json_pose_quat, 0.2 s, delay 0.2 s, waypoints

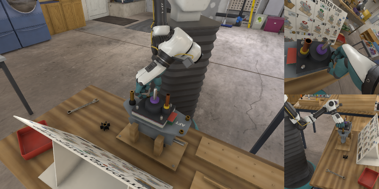R 444 -340 193, 0 -1 -100, 14 -99 1, 3, tips 17 33 107, 18 60 108, 7 43 74, -10 40 66, -21 39 59. Base. Camera 890 -466 562, -77 18 -61, 22 98 1
{"arm": {"position": [0.444, -0.340, 0.193], "rotation": [0.003, 0.998, 0.070, 0.000], "gripper": 0.003, "thumb": [0.017, 0.033, 0.107], "index": [0.018, 0.060, 0.108], "middle": [0.007, 0.043, 0.074], "ring": [-0.010, 0.040, 0.066], "little": [-0.021, 0.039, 0.059]}, "base": [0.000, 0.000, 0.000]}

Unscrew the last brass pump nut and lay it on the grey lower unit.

{"arm": {"position": [0.444, -0.342, 0.193], "rotation": [0.002, 0.971, 0.238, 0.000], "gripper": 0.000, "thumb": [0.018, 0.043, 0.101], "index": [0.020, 0.049, 0.102], "middle": [0.007, 0.043, 0.071], "ring": [-0.010, 0.040, 0.063], "little": [-0.021, 0.039, 0.056]}}
